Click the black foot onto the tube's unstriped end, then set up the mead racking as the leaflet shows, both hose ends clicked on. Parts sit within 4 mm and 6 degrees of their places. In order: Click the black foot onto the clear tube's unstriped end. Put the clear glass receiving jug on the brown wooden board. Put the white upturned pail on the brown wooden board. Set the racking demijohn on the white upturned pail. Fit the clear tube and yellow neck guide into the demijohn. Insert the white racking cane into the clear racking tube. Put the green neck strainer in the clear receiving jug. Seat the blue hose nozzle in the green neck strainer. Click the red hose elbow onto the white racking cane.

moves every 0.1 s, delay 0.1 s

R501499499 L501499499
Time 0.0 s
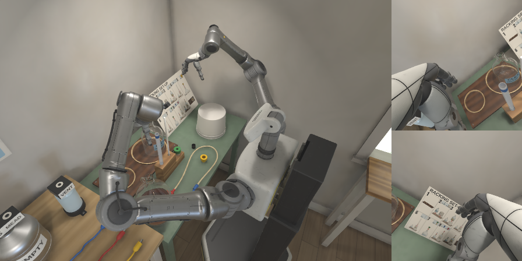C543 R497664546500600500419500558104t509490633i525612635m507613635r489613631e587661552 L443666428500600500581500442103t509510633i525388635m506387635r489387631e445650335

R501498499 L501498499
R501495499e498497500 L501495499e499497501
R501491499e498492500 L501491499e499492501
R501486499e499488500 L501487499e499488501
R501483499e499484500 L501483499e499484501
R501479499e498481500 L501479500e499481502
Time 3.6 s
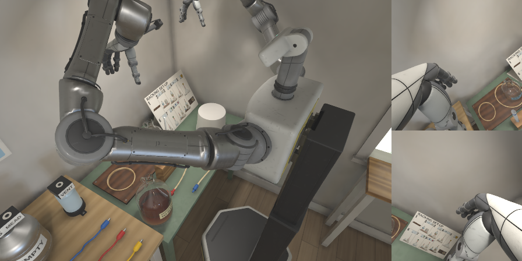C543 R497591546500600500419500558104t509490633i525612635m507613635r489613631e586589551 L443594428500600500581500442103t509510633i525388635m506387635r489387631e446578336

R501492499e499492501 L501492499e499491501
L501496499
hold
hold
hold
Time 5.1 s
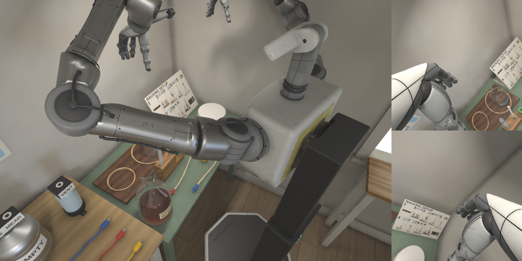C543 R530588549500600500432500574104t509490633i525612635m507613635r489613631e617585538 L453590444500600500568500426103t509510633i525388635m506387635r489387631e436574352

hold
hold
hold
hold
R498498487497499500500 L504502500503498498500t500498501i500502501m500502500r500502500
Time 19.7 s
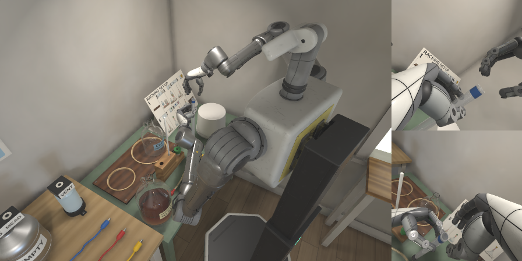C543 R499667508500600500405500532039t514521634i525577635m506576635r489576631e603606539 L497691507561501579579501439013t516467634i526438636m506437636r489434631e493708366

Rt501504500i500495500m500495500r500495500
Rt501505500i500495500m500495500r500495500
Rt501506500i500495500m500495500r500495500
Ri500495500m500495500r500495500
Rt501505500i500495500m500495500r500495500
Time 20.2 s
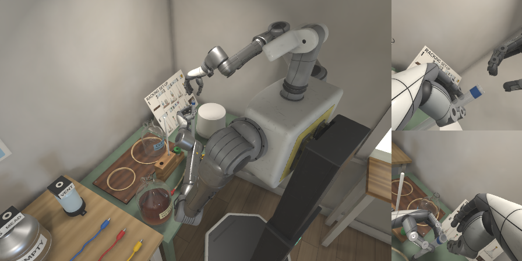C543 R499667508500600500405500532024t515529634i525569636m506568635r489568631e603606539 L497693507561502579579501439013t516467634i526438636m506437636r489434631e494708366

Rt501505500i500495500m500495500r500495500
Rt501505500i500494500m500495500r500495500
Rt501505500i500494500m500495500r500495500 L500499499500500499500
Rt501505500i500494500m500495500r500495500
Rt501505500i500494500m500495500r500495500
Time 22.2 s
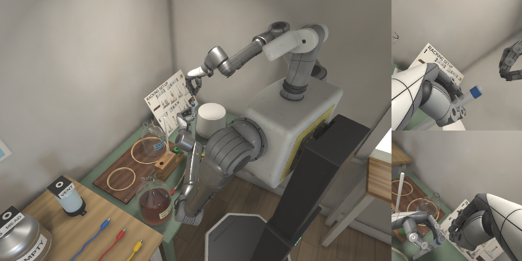C543 R499667508500600500405500532000t518544633i525555635m507554635r489555631e603606539 L497697507561502579579498439013t516467634i526438636m506437636r489434631e495709366

hold
hold
R500509499 L501502498
R500520499 L501505498
R500528499500501500500 L500506499
R501529499t500503500 L500504500
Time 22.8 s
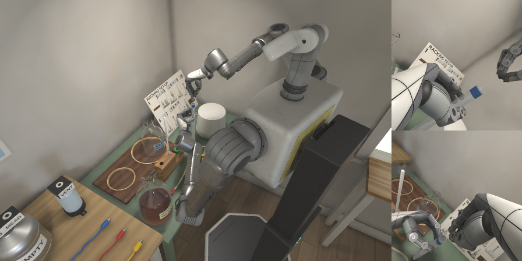C543 R499671508500600500405501532000t518544633i525555635m507553635r489555631e603609539 L497698507561502579579498439013t516467634i526438636m506437636r489434631e496709366

R501524498i500498499 L500503499
R501515498501500501500
R500510498
R500510499
R501513500
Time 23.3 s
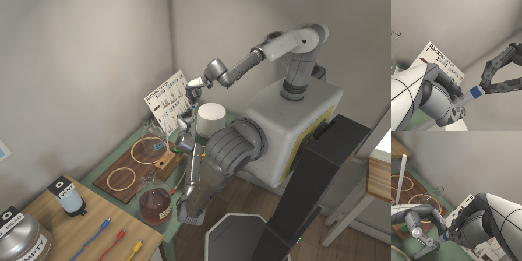C543 R499681508499600500405499532000t517544634i525554635m507553635r489555631e602617539 L497700507561502579579498439013t516467634i526438636m506437636r489434631e497709366

R501515500t502512496i498493499m500497499r500496500
R502515500t506531485i495483493m499492496
Rt507547470i492473486m499487493
Rt508549467i492473484m499487492
Rt508548467
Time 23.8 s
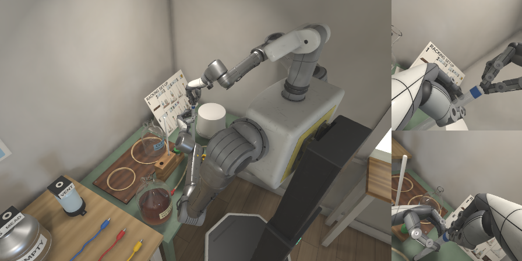C543 R498682508498600500405498532000t517544634i525551635m506549633r489552631e602619539 L497700507561502579579498439013t516467634i526438636m506437636r489434631e497709366

R502513500t507547468m500493495
R502503500t507547468m500494496
R502489500t507547468e498485500 L501498500e499500500
R501470500t501513495i497492496m501507504r500504500 L501493500e496498501
R501453498t501515494i496488494m501508504 L501487499e492497501
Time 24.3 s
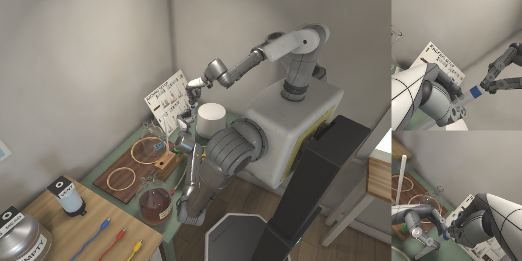C543 R499681508499600500405500533000t519551632i526555636m505541628r489551631e602617539 L497700507561502579579498439013t516467634i526438636m506437636r489434631e497709366

R501454497t502523489i495482491m500505502 L501483497e490496502
R501464497t504531482i494477488m500500499 L501484497e490496502
R500480498t505536476i494471485m500497498 L500490499e494497502
Rt506541470i496466481m500495497 Le497499502
Rt507533478i494471485m499498499
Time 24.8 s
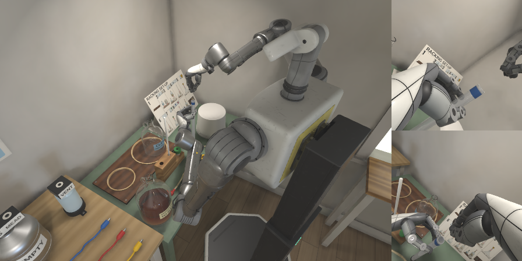C543 R499662508499600500405499533000t519553632i525559637m506545629r489555631e603602539 L497693507561502579579498439013t516467634i526438636m506437636r489434631e493708366

Rt505521487i495479490m500502501
hold
Rt503513491i496483493m501505503 L501499498
Rt501505496i499488496m501505504
Rt500497499i500493498m501507504
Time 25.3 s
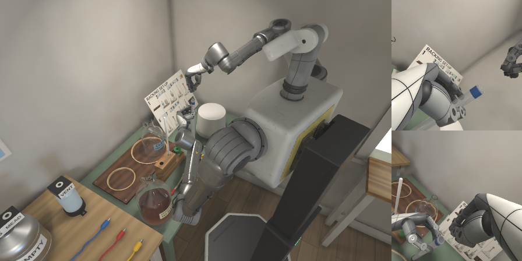C543 R499662508500600500405500532000t519553631i525559637m506545630r489556631e603602539 L497694507561502579579498439013t516467634i526438636m506437636r489434631e493708366

Rt499492501i499498500m500508505
hold
Rt499495501m500507504 L500499498
L500499490
L500499478
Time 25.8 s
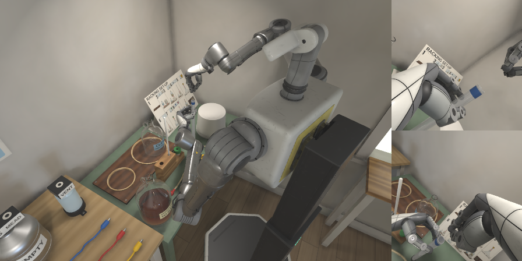C543 R499662508500600500405500532000t518547630i526557637m506550633r489556631e603602539 L497694507561502579579498439013t516467634i526438636m506437636r489434631e493708366

L500499463
Rt501503499i499497499m500499499 L500499451
Rt505522489i496485493m500493496 L500499445
Rt508538477i494476487m499488493 L500499444
Rt508535478 L500500444
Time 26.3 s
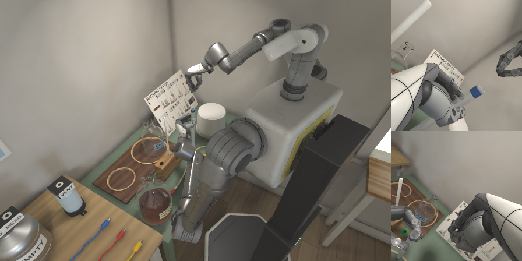C543 R499662508500600500405500532000t518547630i526555636m506552634r489556631e603602539 L497694487561502579579498439013t516467634i526438636m506437636r489434631e494707347

Rt505524485i495482491m498494496 L500500445
Rt504516490i497485494m497497499 L500505453
Rt502508494i499490496m498499500 L501511465
Rt500499498i500494498m501504502 L500514480
Rt498491502i499501500m501506503 L500515492500500501500
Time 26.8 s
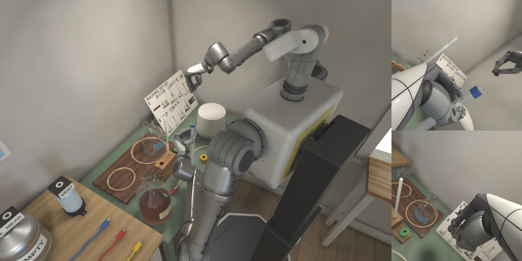C543 R499662508500600500405500532000t519552628i527556636m505548632r489556631e603602539 L497696462561502579579498439013t516467634i526438636m506437636r489434631e499701322

Rt498491502i500502501 L501510499
hold
Rt498489503i500502501m501502501
R501499499t498491502i499500500
Rt499494502i499499500m500501500 Lt503485495i498508497m500506497r500501500
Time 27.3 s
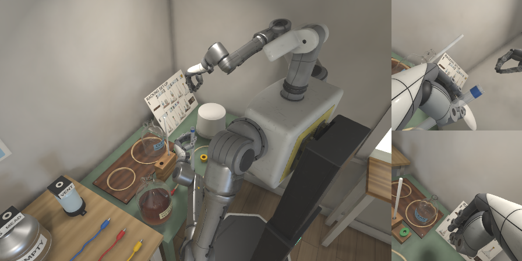C543 R499662508500600500405500532000t517540630i527559637m506554635r489556631e603602539 L497700460561503579579499439013t516467634i526438636m506437636r489434631e502701320

Ri499498500 L500501499t501494499i499504499m500503499
Rt500499502i500498500 Lt500501500i500499500m499500500r500499500
Rt500500501 Lm500499500
Rt500502501i500499499 Li500499500r500498500
Rt500503500 Lt500501500i500499500m500499500r500498500
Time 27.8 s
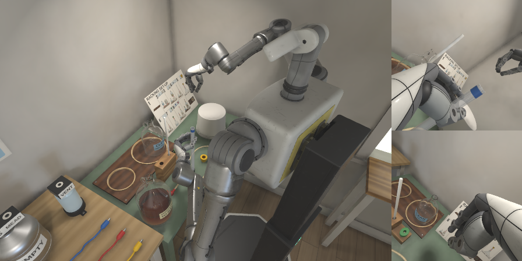C543 R499662508500600500405500532006t516534633i526556636m506555635r489556631e603602539 L497700460561503579579499439016t515469634i526437636m506436636r489434631e502701320

Rt500503501 Lt500502500i500498500m500498500r500497500
Rt500503500i499500500 Lt499506500i500494500m500493500r500494500
Rt501503500 Li500491499m500492499
Rt501505500i499499500 Lt500503500
Ri500499500 Lt500500501i499496500
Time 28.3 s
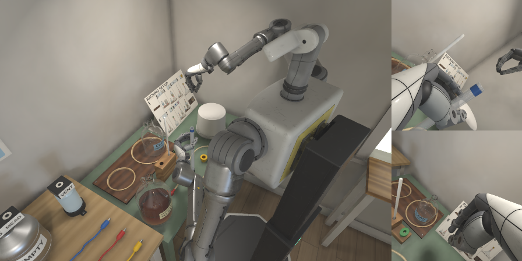C543 R499662508500600500405500532001t516538634i525556636m506555635r489556631e603602539 L497700460561503579579499439027t515474634i526431636m507429635r489427631e502701320

Rt501504501 Lt500498500
Rt501504501 Lt500497500
Rt501504500
Rt502519492i497490495m500495497 Lt500499500
Rt503529486i496483492m500492496
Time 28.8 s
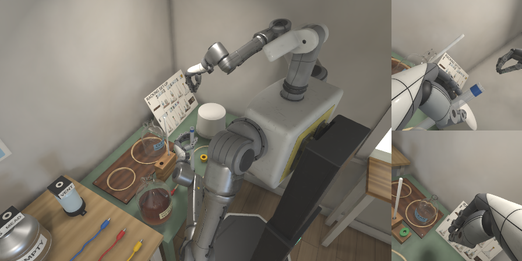C543 R499662508500600500405500532000t517543635i525555636m506555635r489556631e603602539 L497700460561503579579499439029t515472634i525427636m506427635r489427631e502701320

Rt504534481i495479490m499490495
Rt506526487i498482492m499493497 L500499499t500501500i500499499m500499500r500499500
R505494502t502512494i500494497m500505501r499510503 L495498492t499505500i500496499m500495500r500495500
R509488507t496475504i504525503m501535506r499533504 L487497484t499508500i500492500m500492500r500492500
R516479512t491449502i503545501m501556504r500547502 L475493481495500499500t498510500i500490500m500490500r500490500
